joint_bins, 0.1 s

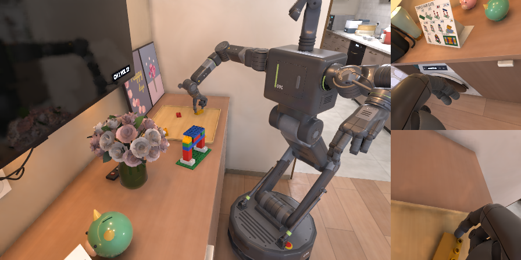R joints 91 96 -125 97 -103 91 -11, 149 -604 35, 0 -1 -100, -96 -28 0, 34, tips 16 14 124, 15 82 125, 6 45 63, -10 43 56, -22 42 51. L joints 44 109 -30 124 93 -59 28, 358 421 327, 0 -1 -100, -100 0 0, 77, tips 15 0 124, 24 -93 126, 6 -93 125, -10 -40 66, -21 -39 60. Torso joints 298. Base. Camera 983 671 692, -47 -75 -47, -84 54 0

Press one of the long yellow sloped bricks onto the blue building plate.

127 127 127 127 128 127 128 90 128 123 128 128 133 129 128 128 129 128 127 129 129 128 129 128 128 129 128 128 128 128 205 128 128 128 128 128 128 128 128 128 128 128 128 128 128 128 128 128 128 128
